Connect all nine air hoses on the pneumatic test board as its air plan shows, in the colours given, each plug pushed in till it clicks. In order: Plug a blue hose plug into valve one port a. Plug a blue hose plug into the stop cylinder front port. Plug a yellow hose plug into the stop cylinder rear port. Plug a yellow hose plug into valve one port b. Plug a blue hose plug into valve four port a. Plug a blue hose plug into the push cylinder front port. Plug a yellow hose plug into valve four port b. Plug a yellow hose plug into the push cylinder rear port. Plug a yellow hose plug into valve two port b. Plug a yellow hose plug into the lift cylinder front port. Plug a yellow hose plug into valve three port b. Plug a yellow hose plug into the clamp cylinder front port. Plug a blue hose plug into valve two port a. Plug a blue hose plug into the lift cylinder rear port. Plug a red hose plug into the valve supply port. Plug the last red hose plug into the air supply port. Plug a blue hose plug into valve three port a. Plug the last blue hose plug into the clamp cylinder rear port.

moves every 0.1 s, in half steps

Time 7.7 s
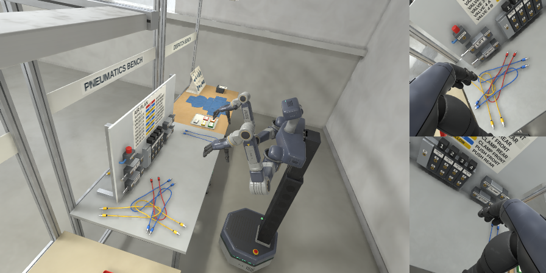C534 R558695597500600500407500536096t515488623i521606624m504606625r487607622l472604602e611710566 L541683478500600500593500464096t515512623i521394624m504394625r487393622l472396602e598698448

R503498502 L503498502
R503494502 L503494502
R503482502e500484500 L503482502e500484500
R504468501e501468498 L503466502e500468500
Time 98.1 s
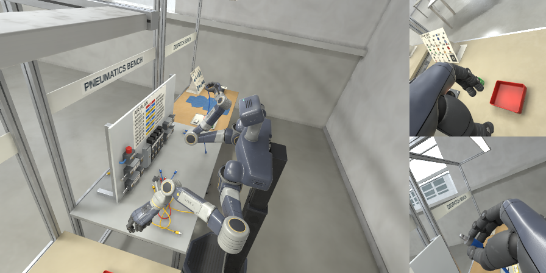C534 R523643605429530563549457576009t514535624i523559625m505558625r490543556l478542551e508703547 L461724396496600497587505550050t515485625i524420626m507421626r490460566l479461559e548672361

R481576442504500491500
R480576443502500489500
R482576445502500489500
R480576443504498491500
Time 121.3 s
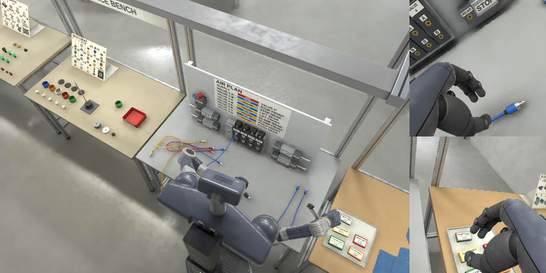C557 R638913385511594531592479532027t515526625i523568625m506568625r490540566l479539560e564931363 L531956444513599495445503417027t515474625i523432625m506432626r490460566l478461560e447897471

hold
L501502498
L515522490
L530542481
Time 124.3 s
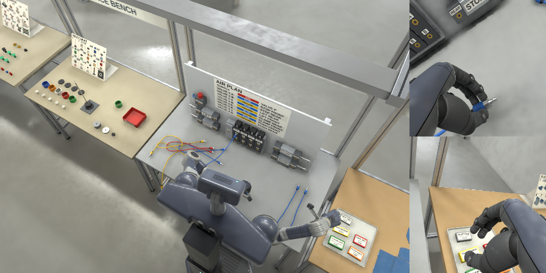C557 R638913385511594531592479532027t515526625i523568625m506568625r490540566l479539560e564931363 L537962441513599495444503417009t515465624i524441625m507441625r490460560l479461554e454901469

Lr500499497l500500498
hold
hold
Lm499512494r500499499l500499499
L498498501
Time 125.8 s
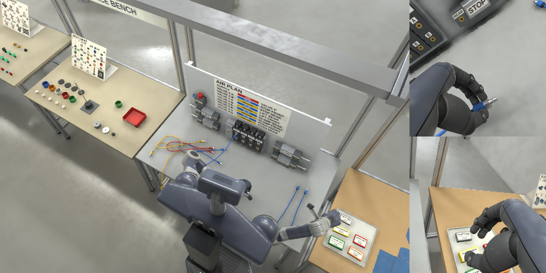C557 R638913385511594531592479532027t515526625i523568625m506568625r490540566l479539560e564931363 L537959441513599495444503417009t515465624i524441625m507441625r490457556l478458551e453901469

B501499500
B506493500
B514481500
B523469500
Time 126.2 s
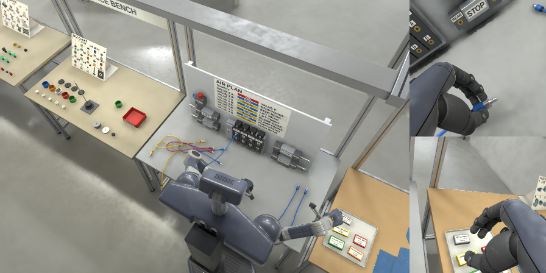C557 R643912386512594531592478532027t515526625i523568625m506568625r490540566l479539560e568931363 L542958442514599494444503417009t515465624i524441625m507441625r490457556l478458551e458900470

L511502499 B530462500
B532460500
B529462500
B523471500
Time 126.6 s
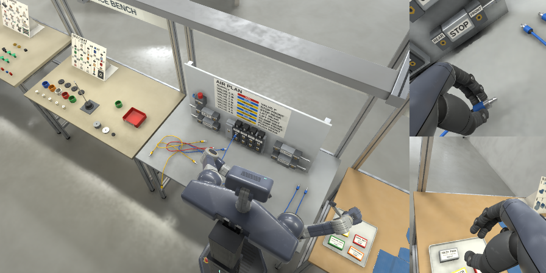C557 R668914388510594531592479533027t515526625i523568625m506568625r490540566l479539560e589931365 L566959444512599494444502417009t515465624i524441625m507441625r490457556l478458551e479900472

B513483500
hold
hold
L492498498501500498500
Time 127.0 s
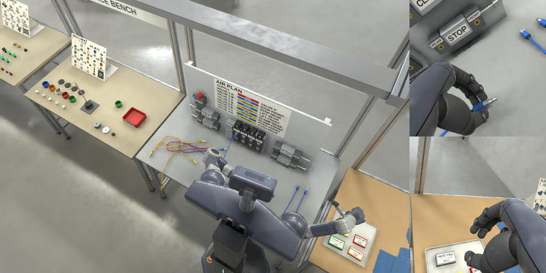C557 R669912387511594531592479532027t515526625i523568625m506568625r490540566l479539560e595931365 L568959444513599495444503417009t515465624i524441625m507441625r490457556l478458551e484900472

hold
hold
hold
hold
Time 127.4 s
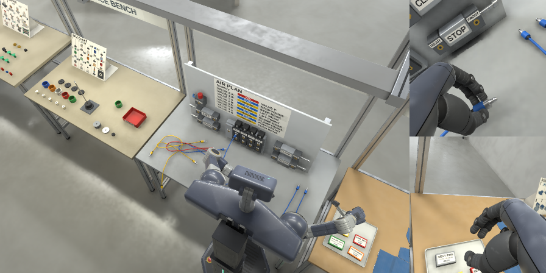C557 R670913388510594531592479533027t515526625i523568625m506568625r490540566l479539560e595931366 L568959444513599495444503417009t515465624i524441625m507441625r490457556l478458551e484901472

hold
hold
hold
hold
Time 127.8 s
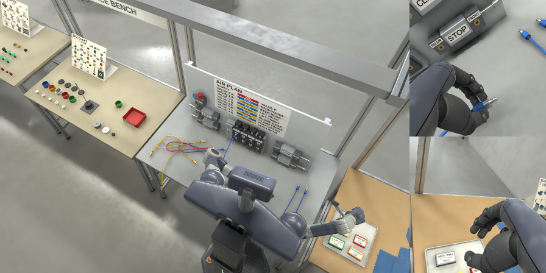C557 R669913387511594531592479532027t515526625i523568625m506568625r490540566l479539560e595931366 L568959444513599495444503417009t515465624i524441625m507441625r490457556l478458551e484901472

L509498505496486501500
L518498511489472501500
L520498512487468501500
L520496510488468499500
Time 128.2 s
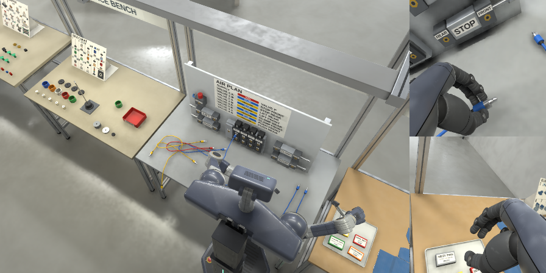C557 R670913388511594531592479532027t515526625i523568625m506568625r490540566l479539560e595931366 L572958446514598490462496408009t515465624i524441625m507441625r490457556l478458551e487905469

L520496510488468499500e525518484
L520498512488468497500e526514486
L518498509488468497500
L518498509488468497500
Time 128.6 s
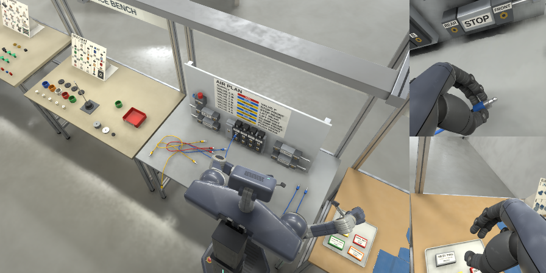C557 R669913388511594531592479532027t515526625i523568625m506568625r490540566l479539560e595931366 L576958448518597485482488402009t515465624i524441625m507441625r490457556l478458551e493909465

L520496510489468495500
L521496508489466495500
L521498508489466495500
L521498508491468494500e526506488
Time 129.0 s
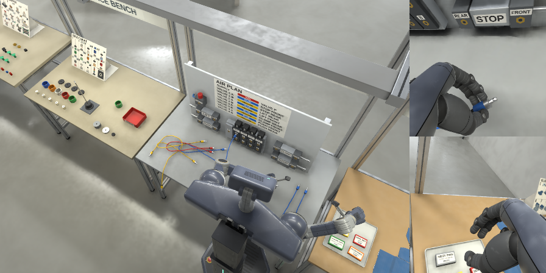C557 R670913387511594531592479532027t515526625i523568625m506568625r490540566l479539560e595931366 L582958450527595482509479403009t515465624i524441625m507441625r490457556l478458551e498913461

L521496508491468494500e525502490
L521496506491468494500e526504488
L521498506492468492500e524504488
L520496510492468492500
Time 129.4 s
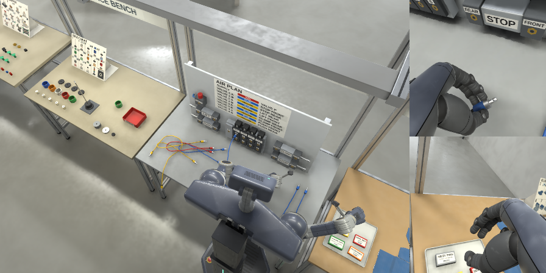C557 R670913387511594531592479532027t515526625i523568625m506568625r490540566l479539560e595931365 L587957451535592483529473408009t515465624i524441625m507441625r490457556l478458551e504913459

L520496512492468490500
L520498512492468490500
L522498512492468490500
L522498512492468490500
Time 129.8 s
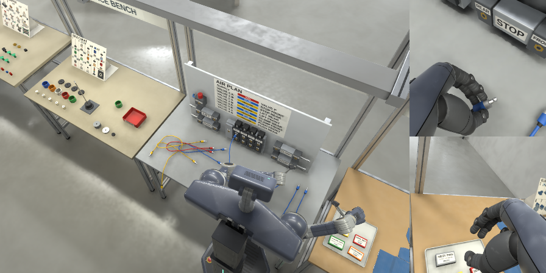C557 R670913387511594531592479532027t515526625i523568625m506568625r490540566l479539560e595931365 L592957454545589488548465420009t515465624i524441625m507441625r490457556l478458551e508914456

L523498514494466490500
L523498516495466488500e524494496
L524498519495468488500
L524500525495468488500t504478491i498511496m498513493
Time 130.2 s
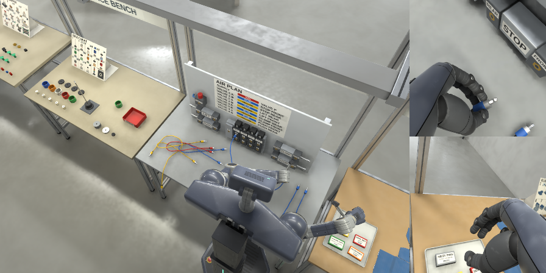C557 R670913387511594531592479532027t515526625i523568625m506568625r490540566l479539560e595931366 L599957459555584497565456438009t515465624i524441625m507441625r490457556l478458551e513913454

L529508537497470489500
L535514547499472489500
L531516546498478491500
L523514537499486496500
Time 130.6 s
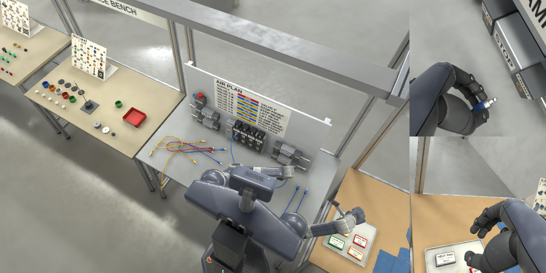C557 R670913387511594531592479532027t515526625i523568625m506568625r490540566l479539560e595931366 L607960469559580507572450452009t516465624i524441625m506442624r490457556l478458551e519911453

L511508520501494498500
L502500507501498498500m500512495
hold
hold
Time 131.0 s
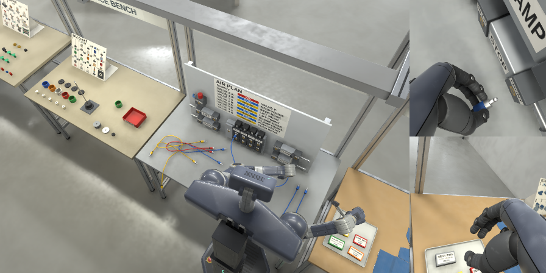C557 R670913387511594531592479532027t515526625i523568625m506568625r490540566l479539560e595931366 L608960471560580508573450453009t516465624i524441625m507441624r490457556l478458551e521910453

hold
hold
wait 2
L502494515492506506500
L510492532485510510500
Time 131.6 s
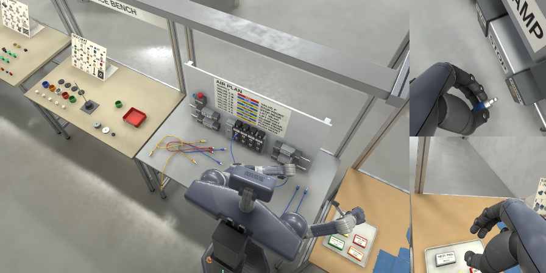C557 R670913387511594531592479532027t515526625i523568625m506568625r490540566l479539560e595931366 L608960472558581505573450453009t516465624i524441625m507441625r490457556l478458551e522909453

L513492530t501477491e524468513
L509496521496502501500
L505498514
L504498509
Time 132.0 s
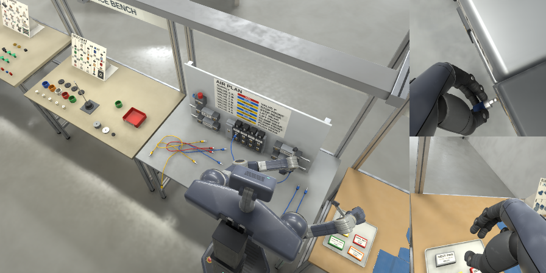C557 R670913388511594531592479532027t515526625i523568625m506568625r490540566l479539560e595931366 L611960477556583499573450453009t515465624i524441625m507441625r490457556l478458551e525904455

hold
L499496502
hold
hold
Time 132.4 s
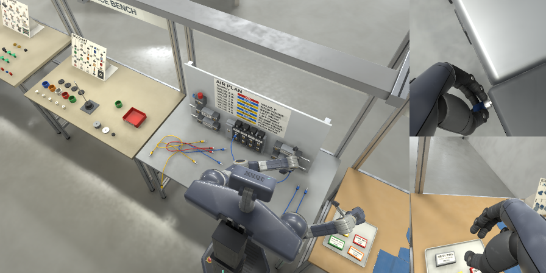C557 R670913387511594531592479532027t515526625i523568625m506568625r490540566l479539560e595931366 L611960478556583499573450453009t515465624i524441625m507441625r490457556l478458551e526904455

L498496501t502479492i498510497
L495492503t502481493i498509497m499511494
L497492505t502483494i498508498m499510495
L498492508t502484494
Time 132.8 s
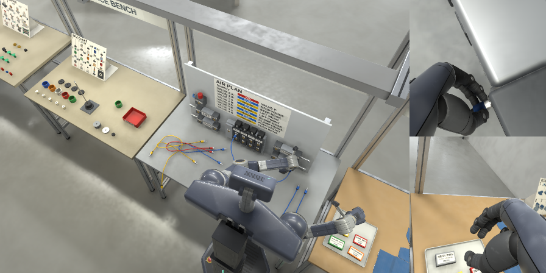C557 R670913387511594531592479532027t515526625i523568625m506568625r490540566l479539560e595931366 L611959478556583499573450453009t515466624i524441625m507441624r490457556l478458551e526904455

L501492511t502484495i499507498m499509496
L506494516t502485495m499508496
hold
Lt503486495
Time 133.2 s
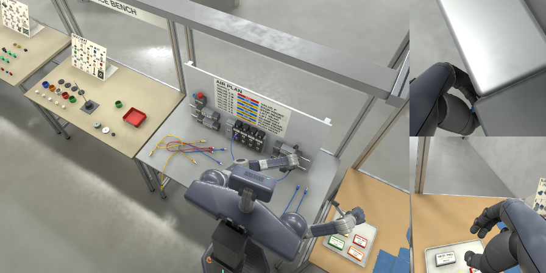C557 R669913387511594531592479532027t515526625i523568625m506568625r490540566l479539560e595931366 L612958480556583499573450453009t514465624i524441625m506441624r490457556l478458551e527903455

hold
Li499506498
L500498500t504487496
L486498482i499505498
L474498464
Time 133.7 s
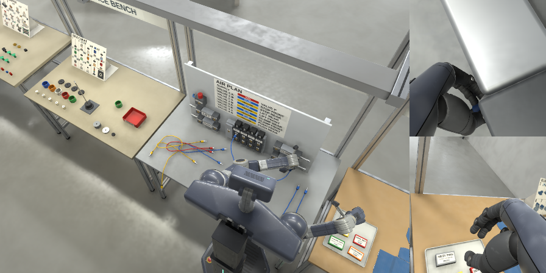C557 R670913387511594531592479532027t515526625i523568625m506568625r490540566l479539560e595931366 L612958480556583499573450453009t515466624i524441625m506441624r490457556l478458551e526904455

L476500465
Lt499487496
hold
hold
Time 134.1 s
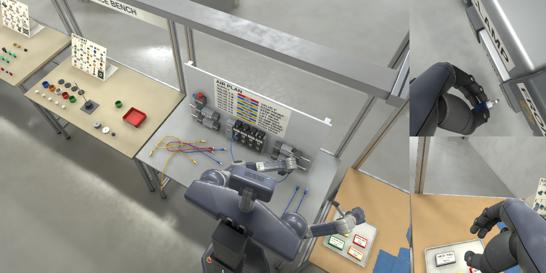C557 R669913387511594531592479532027t515526625i523568625m506568625r490540566l479539560e595931366 L609958475556583499573450453008t517465624i523443625m506441624r490457556l478458551e523906455

hold
hold
hold
hold
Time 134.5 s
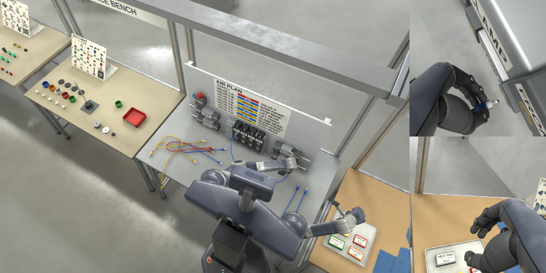C557 R670913388511594531592479532027t515526625i523568625m506568625r490540566l479539560e595931366 L609958475556583499573450453008t516465624i523443625m506441624r490457556l478458551e523906455

L500492508t499487495i500503499m500508497
L504490518
L505492518
L505496514
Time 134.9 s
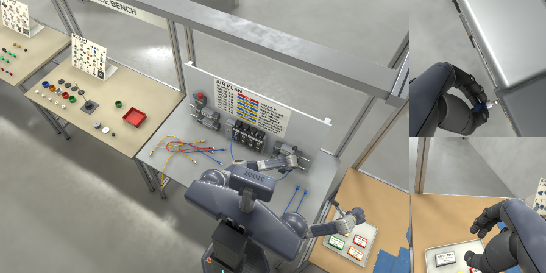C557 R670913387511594531592479532027t515526625i523568625m506568625r490540566l479539560e595931366 L610957478556583499573450453008t516465624i524443625m507440625r490457556l478458551e524905455

hold
hold
hold
hold
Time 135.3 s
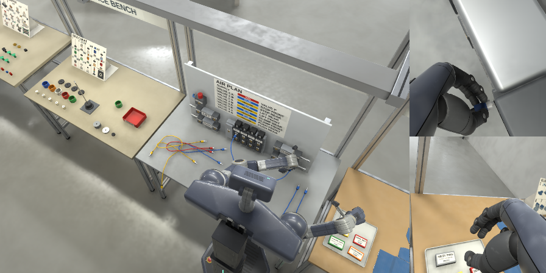C557 R670913387511594531592479532027t515526625i523568625m506568625r490540566l479539560e595931366 L610957478556583499573450453008t516465623i524443625m507440625r490457556l478458551e525904455

L500500500
L502502501
L503502503t499488496m499510495
L505502503
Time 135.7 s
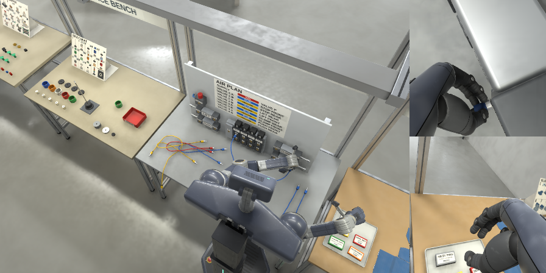C557 R669913387511594531592479532027t515526625i523568625m506568625r490540566l479539560e595931366 L611958479556583499573450453008t515465623i524443624m506441625r490457556l478458551e525904455

L508500508
L511500513
hold
L503498505
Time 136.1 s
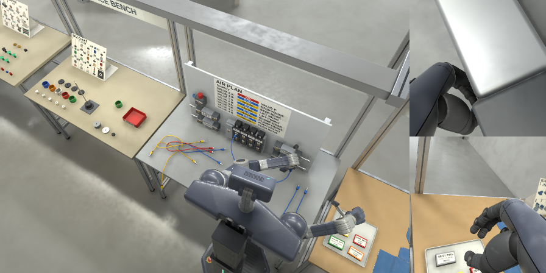C557 R669913387511594531592479532027t515526625i523568625m506568625r490540566l479539560e595931366 L612958480556583499573450453004t513462622i524444624m506442624r490457556l478458551e527903455

Lt502498500i500500501m500506498r500500501
Lt502500501i500498501m500505499r500501502l501501502
L499500498m500505498r500502503
L487500478i500499500r500501503l501501503e486508505
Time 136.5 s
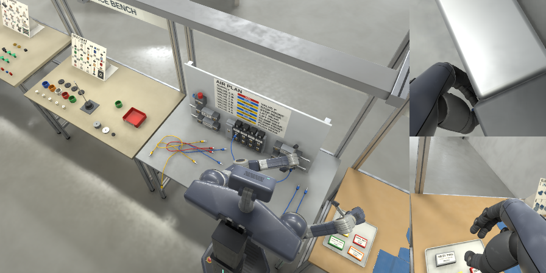C557 R669913388511594531592479532027t515526625i523568625m506568625r490540566l479539560e595931366 L612957480556583499573450453005t514462623i524442625m506442624r490458558l478459553e527903455

L476502458t502498500i500503499m500506498r500501503
L479502463t499497499
Lt500495498i499504499m500503499
Lm500500501
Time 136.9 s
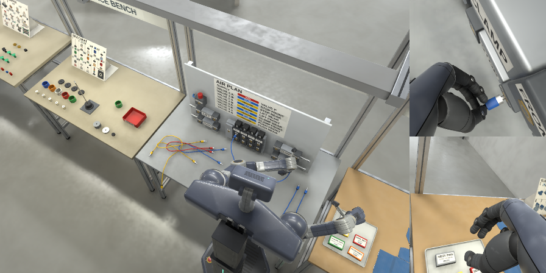C557 R670913387511594531592479532027t515526625i523568625m506568625r490540566l479539560e595931366 L609958475556583499573450453000t515460623i524444625m506447623r490459560l479459554e523906455

Ll500501500
Lt500499500
hold
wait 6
Lt500501501i500501500m500499500r500500501l501500501
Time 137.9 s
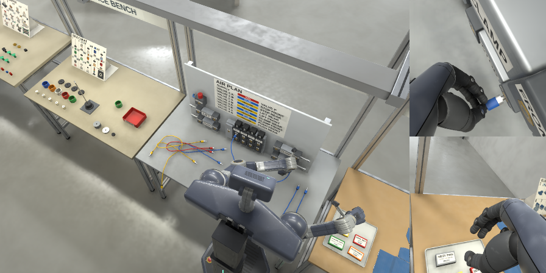C557 R670913388511594531592479532027t515526625i523568625m506568625r490540566l479539560e595931366 L609958475556583499573450453000t516458622i523445625m506446624r490459560l478460555e523906455

Lt500507502i501496501m500494501r500500502l501500502
L499502498505498497500t499513502i501491501m500489501r500502503l500500503
L501506498508496494500t499514501i501489500m500489501r500502503l500500503
L502510501510494494500i500490500r500501503
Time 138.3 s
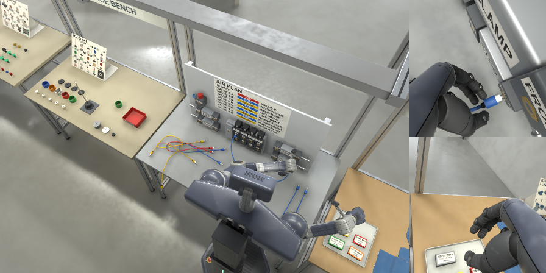C557 R670913387511594531592479532027t515526625i523568625m506568625r490540566l479539560e595931365 L609959475558581503572450453020t515470624i524436625m506435625r490461564l478460558e523907455

L499508502510492494500t500505500i500495500l500500502
L500504500i500499500
L498500499i500501500m500499500r500499501l500501501
hold
hold
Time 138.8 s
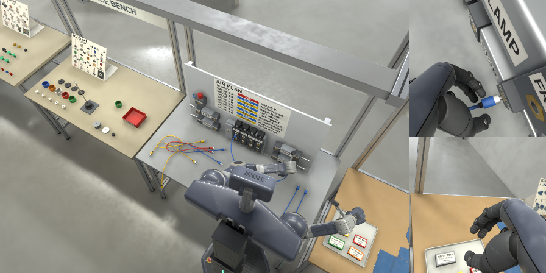C557 R670913387511594531592479532027t515526625i523568625m506568625r490540566l479539560e595931366 L610960475560580508573450453025t515473624i524433625m506433625r490460566l478461560e522908454

hold
hold
hold
L496498501
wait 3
Lt500496500i500505500m500505500
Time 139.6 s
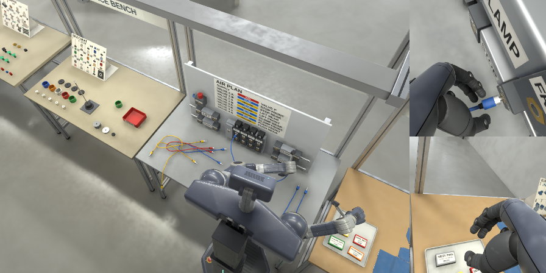C557 R670913387511594531592479532027t515526625i523568625m506568625r490540566l479539560e595931366 L610960475560580508573450453025t515473624i524433625m506433625r490460566l478461560e522908454

hold
Lt500496500i500505500m500505500
Lt500496500i500505500m500505500
Li500505500m500505500
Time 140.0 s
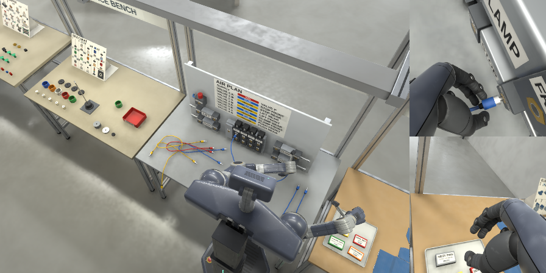C557 R670913387511594531592479532027t515526625i523568625m506568625r490540566l479539560e595931366 L609960475560580508573450453014t515468624i524439626m506440625r490460566l478461560e522908454

Lt500496500i499500500m500505500
Lt500496501i499499500m500505500
Lt500496500m500505500
Lt500501500m500506500
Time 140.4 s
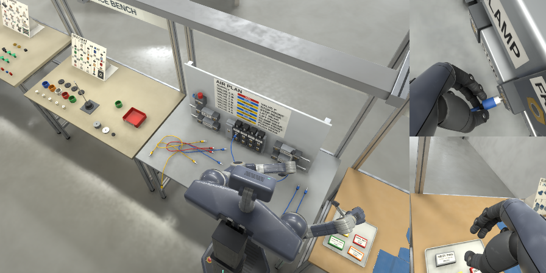C557 R670913387511594531592479532027t515526625i523568625m506568625r490540566l479539560e595931366 L609960475560580508573450453010t515466625i523438626m507444626r490460566l478461560e522908454

Lt501493498i500504499m500504498
Lt502484495i499509498m499507496r500500498l501499498
Lt502478493i499511497m499508495r500500497
Lt502481494i499508497m499508496l501499497
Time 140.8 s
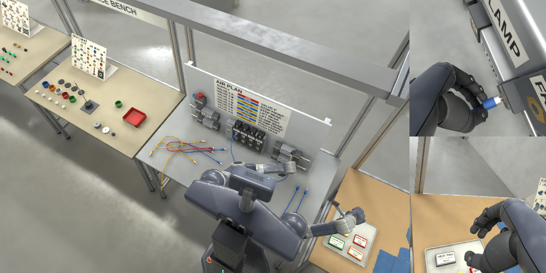C557 R670913387511594531592479532027t515526625i523568625m506568625r490540566l479539560e595931366 L610960475560580508573450453005t514464624i524441626m506446625r490460564l479460558e522908454

Lt503479492i498510496m499509495r500500497
L498498501t504476490i498512495m499511494r500500497l500500498
L499496504i498512496r500500497l500500498
L502494509r500500497l500500498
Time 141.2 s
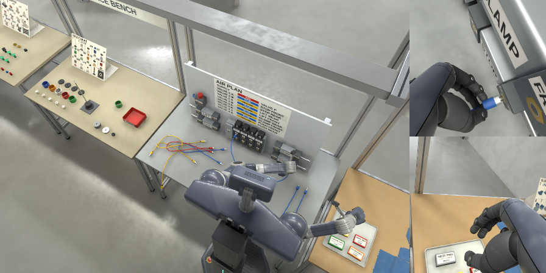C557 R670913387511594531592479532027t515526625i523568625m506568625r490540566l479539560e595931366 L610959475560580507573450453004t514463624i524441625m506446625r490460561l479460555e522908454

L507494514t504474488i498513495m499512493l500499498
L511496520t505471487i497515494m499514493r500499497l500499498
L514498526t506468485i497516494m499515492l500499498
L514498526l500499498
